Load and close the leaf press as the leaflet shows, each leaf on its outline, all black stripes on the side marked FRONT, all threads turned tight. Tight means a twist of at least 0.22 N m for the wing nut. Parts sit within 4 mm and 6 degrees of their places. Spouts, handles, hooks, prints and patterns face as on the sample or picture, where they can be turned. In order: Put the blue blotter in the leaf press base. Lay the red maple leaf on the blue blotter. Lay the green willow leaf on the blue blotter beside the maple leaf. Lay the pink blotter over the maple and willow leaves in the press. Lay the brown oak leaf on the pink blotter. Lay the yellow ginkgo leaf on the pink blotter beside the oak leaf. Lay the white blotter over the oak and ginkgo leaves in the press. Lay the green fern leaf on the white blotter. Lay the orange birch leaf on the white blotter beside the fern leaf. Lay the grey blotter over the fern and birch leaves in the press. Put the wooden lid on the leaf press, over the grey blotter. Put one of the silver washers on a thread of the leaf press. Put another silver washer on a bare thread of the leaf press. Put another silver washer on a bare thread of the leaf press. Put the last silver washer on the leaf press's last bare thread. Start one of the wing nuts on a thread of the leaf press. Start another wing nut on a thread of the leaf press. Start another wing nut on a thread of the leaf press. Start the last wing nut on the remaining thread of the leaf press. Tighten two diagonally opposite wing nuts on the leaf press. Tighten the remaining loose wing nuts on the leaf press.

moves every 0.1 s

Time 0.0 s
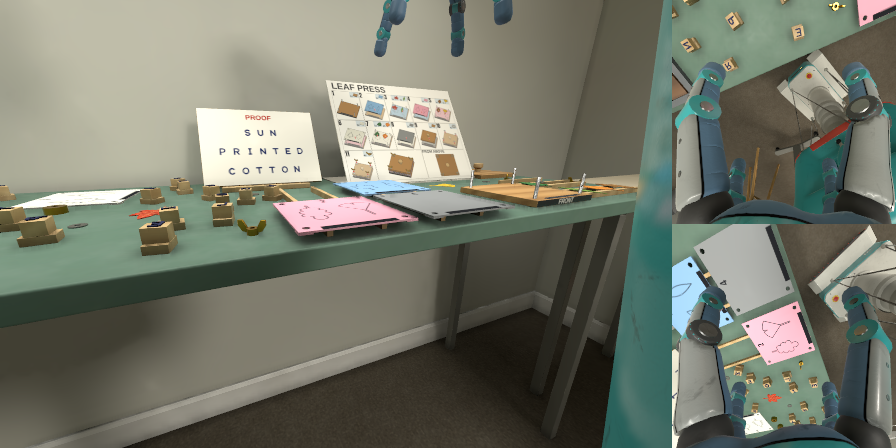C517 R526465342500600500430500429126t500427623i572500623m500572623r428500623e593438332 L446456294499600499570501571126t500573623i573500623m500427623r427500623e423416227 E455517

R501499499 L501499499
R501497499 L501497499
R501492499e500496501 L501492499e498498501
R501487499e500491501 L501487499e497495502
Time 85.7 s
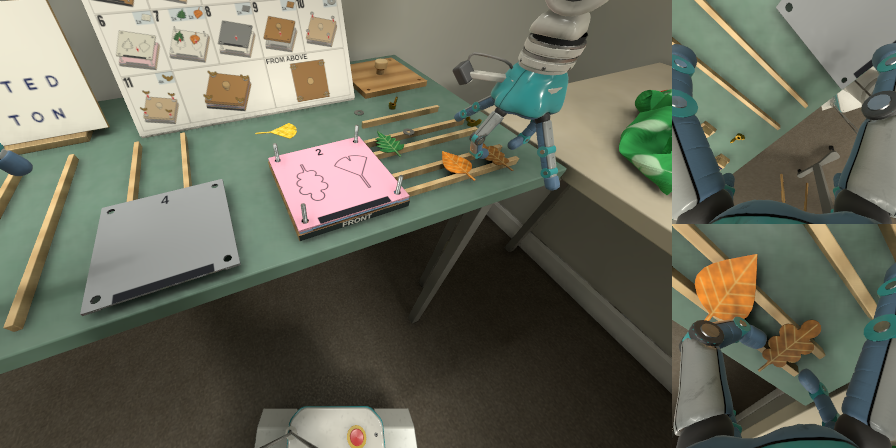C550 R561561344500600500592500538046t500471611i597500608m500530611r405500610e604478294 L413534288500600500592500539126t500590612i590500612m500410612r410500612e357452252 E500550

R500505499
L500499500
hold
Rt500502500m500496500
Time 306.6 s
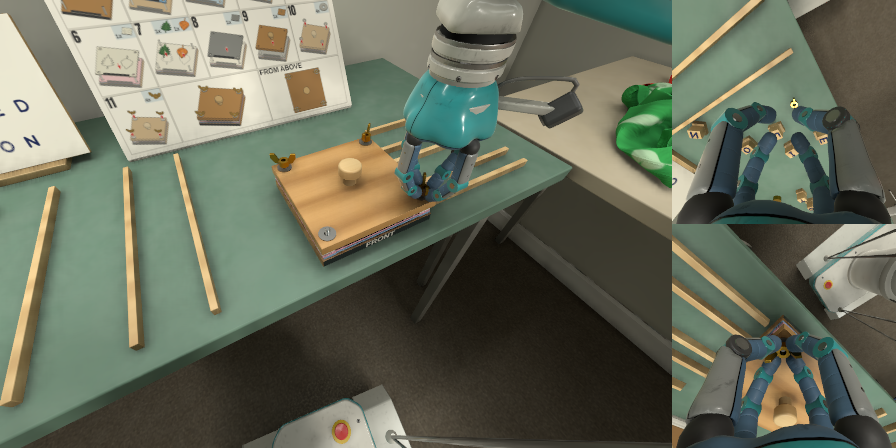C550 R525552315500600500411500454013t500486622i513500623m500513623r486500623e596511306 L400535255500600500565500424026t500520623i519500623m500481623r481500623e360449204 E480550

hold
Rt500501500
hold
hold
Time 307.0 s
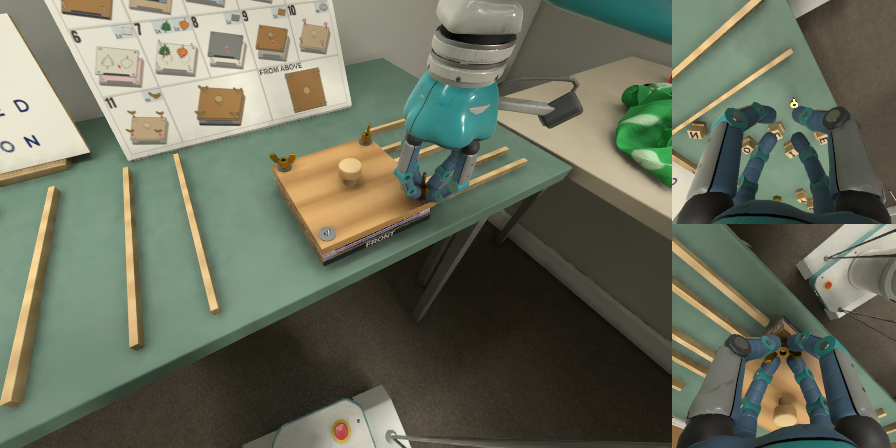C550 R525552315500600500411500454013t500487623i513500623m500513623r486500623e596511306 L400535255500600500565500424026t500520623i519500623m500481623r481500623e360449204 E480550

R500488500 L499500499500491500500
R501475500e500488510 L497501498500481500500
R504462500501498500500e505470519 L494503497500471500500
R510453500500494500500t500499500i502500500m500502500e512452524 L493504496500462500500
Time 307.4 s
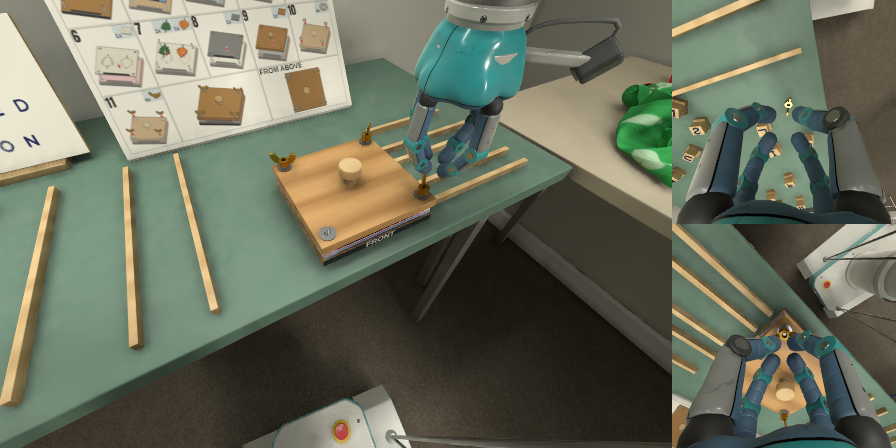C550 R526540315500600500412500452013t500487623i514500623m500513623r485500623e596505310 L399536254500600500586500450026t500520623i519500623m500481623r481500623e360450203 E480550

R526455500500485500500e529441516 L492507495500455500500
R543463499499476500500t500498500e545447498 L491509495501451500500
R555477498499469500500e556458478 L491511494501449500500
R558491498499465500500r499500500e558464465 L491515495500449500500
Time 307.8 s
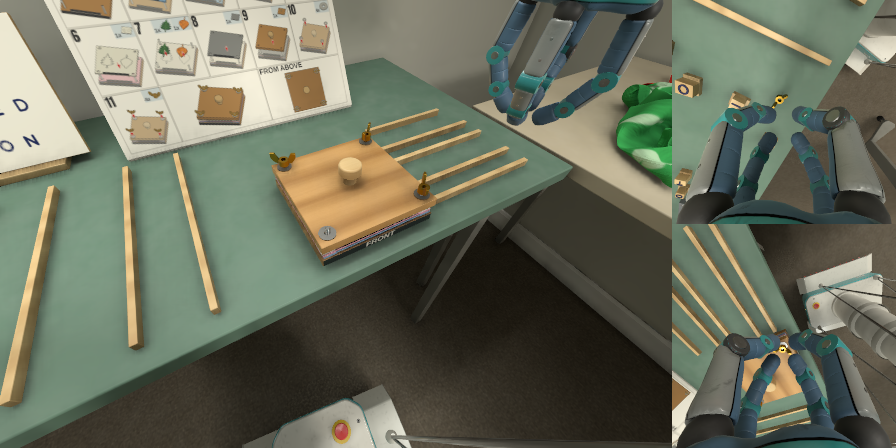C550 R542528315500600500432500427016t500485623i515500623m500515623r485500623e614482310 L395540253500600500599500511026t500520623i519500623m500481623r481500623e359451200 E480550

R552505499500469500500e549474461 L492522495500451500500
R541513499500475500500t500500501 L492528496500455500500
R524516499500485499500 L494530497500467500500
R509514500500494499500 L497527498500481501500
